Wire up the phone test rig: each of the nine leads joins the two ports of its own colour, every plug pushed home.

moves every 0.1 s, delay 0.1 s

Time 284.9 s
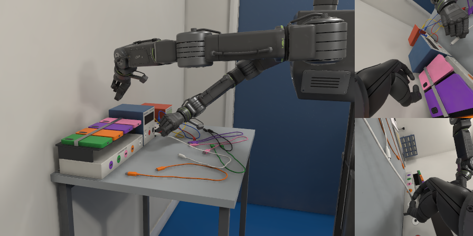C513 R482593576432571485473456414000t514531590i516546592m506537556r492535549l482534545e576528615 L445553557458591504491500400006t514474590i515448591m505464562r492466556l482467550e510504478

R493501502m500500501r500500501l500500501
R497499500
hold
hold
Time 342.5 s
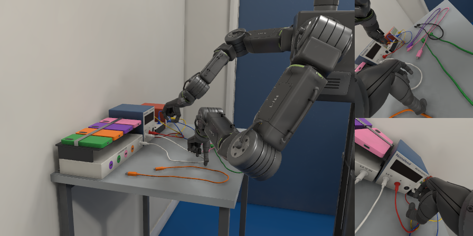C513 R493582590479596518419472552006t514526590i515553591m505537562r492533556l482533550e564502614 L520598533499600503528503404045t513500600i513422601m505464563r491466555l482467550e542560436

R506506499515472517500e527527516 L499477507
R505506499514472518500e532530517 L499469505
R505506500514472519500e530527514 L499460502
R505507501514471519500e530524512 L497457499500501500500t500498498i500503497
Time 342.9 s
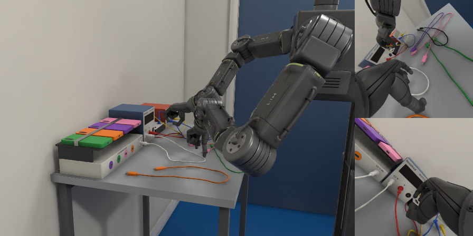C513 R493583590453586523416449518006t514526590i515553591m505537562r492533556l482533550e574511620 L519588535499600503528504404044t512499600i513422601m505464563r491466555l482467550e539558438

R506507501514471519500 L490462493500502502500t500493492i500509490
R506507501514472518500 L481471487500504504500t501488491i500512491
R505507500512474516500e520517505 L470486479500507508500t501489493i501511494
R504506500511478514500e515517502 L458499473499509510500t501491496i501510498
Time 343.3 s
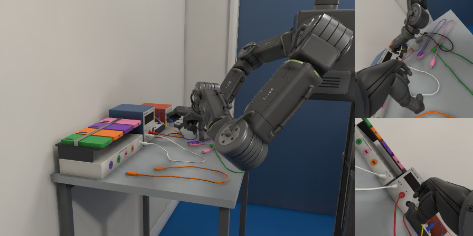C513 R494585591433572518425435487006t514526590i515553591m505537562r492533556l482533550e582517622 L514579532495600503523505403027t513489592i513434592m505464563r491466555l482467550e534554436

R503504500508483510500 L449510467499511512500t501489499i501511500
R502502500506489507500 L443516463499513514500t501489499i501511500
R501501500503494504500 L440520461499513515500i501505500
L439521460499513515500i501504500
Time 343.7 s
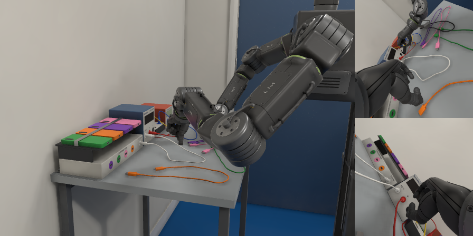C513 R494586591424564512435430471006t514526590i515553591m505537562r492533556l482533550e585520623 L492584519479598504506506400009t514476590i515445592m505464562r491466555l482467550e531547427

R501499499500499501500 L439521460499513515500t500501500i500502499
R501499499 L441520461499513515500t499504499i500505498m500500498r500500499l501500499
L447518465499511513500t500501500i500501500m501500500r500501500l501500500
R501499500 L455515470500510512500t500501500
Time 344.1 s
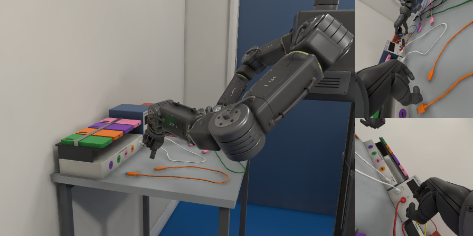C513 R494586590424564511436429470006t514526590i515553591m505537562r492533556l482533550e585520623 L475590508466594507493505400010t514478590i515448591m505464561r491466555l482467549e529542423

L467511478500507509500t500497499i500502499m500500499r500500499l500500499
L478508485500505506500t501497500i500499500m500500501r500500501l500500501
L489504492t500498500i500502500m499500500r501500500l500501500
L496501496499501502500i499498501r500500501l500500501
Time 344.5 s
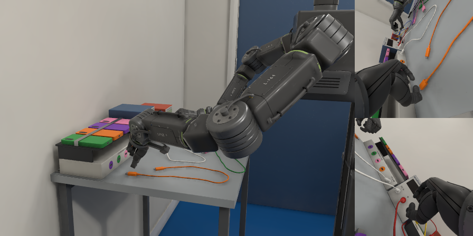C513 R494586591424564511436429470006t514526590i515553591m505537562r492533556l482533550e585520623 L465594502459591510485504401006t514475590i515448591m505464562r492466555l482467550e528542423

Lt500499500i500501500
Li500499500
hold
hold
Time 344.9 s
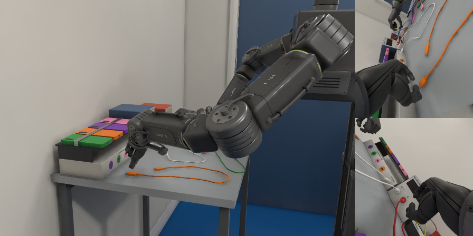C513 R494586591424564511436429470006t514526590i515553591m505537562r492533556l482533550e585520623 L465594502459591509485503401006t514474590i515447591m505464562r491466555l482467550e528541423

hold
hold
L501499501
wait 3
L504504501
L507508503500501500500
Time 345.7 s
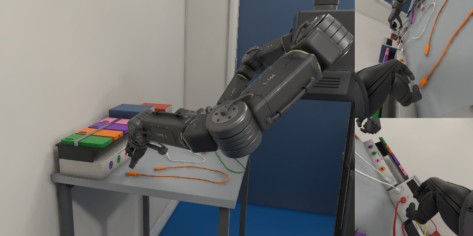C513 R494586591424564511436429470006t514526590i515553591m505537562r492533556l482533550e585520623 L465594502459591509485503401006t514474590i515447591m505464562r491466555l482467550e528542423

L509514505500502500500
L510517507
L508518505500502500500
L506516503
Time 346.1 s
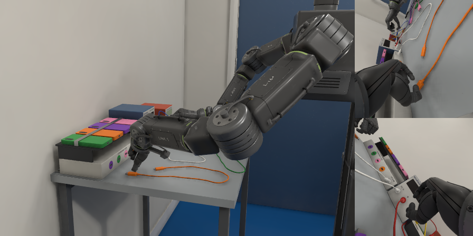C513 R494586591424564511436429470006t514526590i515553591m505537562r492533556l482533550e585520623 L467599504459591510484503401006t514474590i515447591m505464562r491466555l482467550e529544425

L503512501
L502508500
L501504500
hold
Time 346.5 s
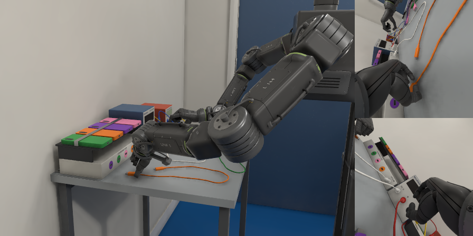C513 R494586591424564511436429470006t514526590i515553591m505537562r492533556l482533550e585520623 L468603505459591510483503402006t514474590i515447591m505464562r491466555l482467550e530545426

Lt500500501
Lt500496501i500504501
hold
Li500505500
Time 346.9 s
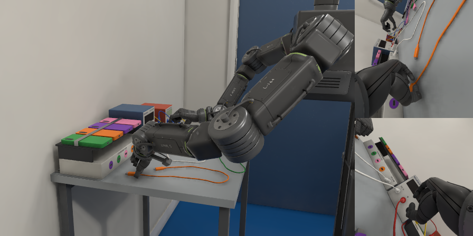C513 R494586591424564511436429470006t514526590i515553591m505537562r492533556l482533550e585520623 L468603505459591510483503402003t514472591i515449592m505464562r491466555l482467550e530545426

Lt501497500i501505500
Lt500497500i501505500
Li500505500
Lt500497500i500505500
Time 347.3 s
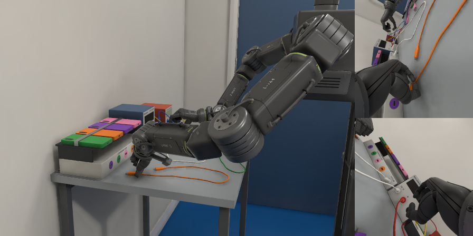C513 R494586591424564511436429470006t514526590i515553591m505537562r492533556l482533550e585520623 L468603505459591510483503402000t514469591i516454592m505464562r491466555l482467550e530545426

Lt500499499i500502499
Lt501496497i501505497m501499498r500500498l500500498
L500502498t501495497m501500497
Lr500500497l501500498
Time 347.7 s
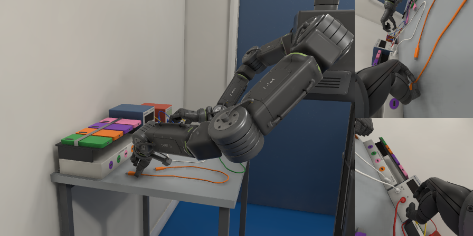C513 R494586591424564511436429470006t514526590i515553591m505537562r492533556l482533550e585520623 L468603505459591510483503402000t514469590i516454591m505464560r491466554l482467549e530545426

Lm500500497l501500498
hold
Lm500500497r500500498l500500498
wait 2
Lm500499498r500499498l500499498
L501500498
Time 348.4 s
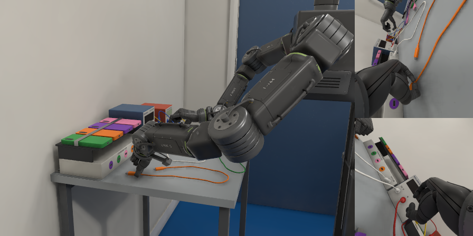C513 R494586591424564511436429470006t514526590i515553591m505537562r492533556l482533550e585520623 L468603505459591510483503402000t514469590i516454591m506463554r492466550l482466545e530545426

L501496498
L501491500
L502477506t501496498i501504498r500499499
L504463514501501500500t501497499i501503499m500500501r500499500
L507453528501503500500m500500502l500500501
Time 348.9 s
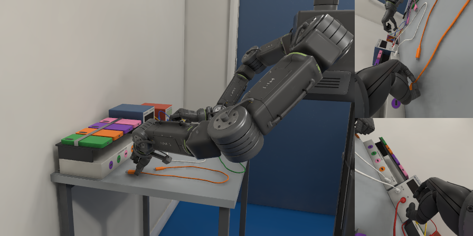C513 R494586591424564511436429470006t514526590i515553591m505537562r492533556l482533550e585520623 L468599506459591510483503402000t514469591i516454592m506463554r492465549l482466544e529544425

L509450541500504500500r500500501
L512460554500505500500m500500502e480491531
L514475562500505500500
L514500564500506500500
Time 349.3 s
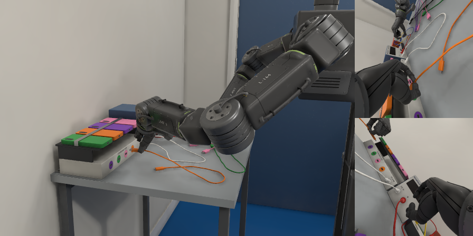C513 R494586591424564511436429470006t514526590i515553591m505537562r492533556l482533550e585520623 L472583523460591512477503403000t515469591i516455592m506463557r492465550l482466545e523541434

L513520561500505500500
L509533552500505500500
L505536541501504501500
L498530528t500496498i500504498
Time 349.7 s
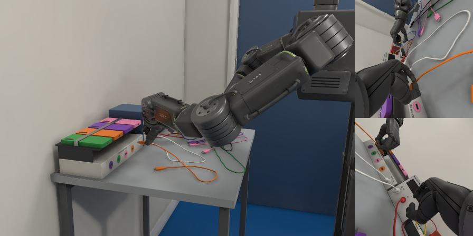C513 R494586591424564511436429471006t514526590i515553591m505537562r492533556l482533550e585520623 L475592542461591515472503404000t515469591i516455592m506463557r492465550l482466545e522544451

L493520518m500500499
L491511510500501500500t500495498
L492504505i501505497m500500498r500500499l501500499
L495501501t501496498i501504498
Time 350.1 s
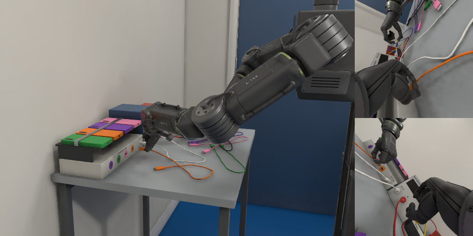C513 R494586591424564511436429470006t514526590i515553591m505537562r492533556l482533550e585520623 L472597547461591515470504405000t514469591i516454592m506463556r492465550l482466545e522544459

Lt501497498i501503498
Lm500500501r500500501l500500501
hold
Lm500500502
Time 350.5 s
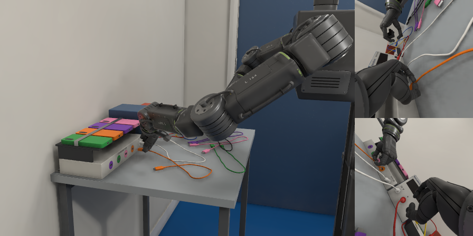C513 R494586591424564511436429470006t514526590i515553591m505537562r492533556l482533550e585520623 L471597547461591516470504405000t515469591i516455592m506463556r492465550l482466545e522544460

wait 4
L500499498
hold
hold
hold
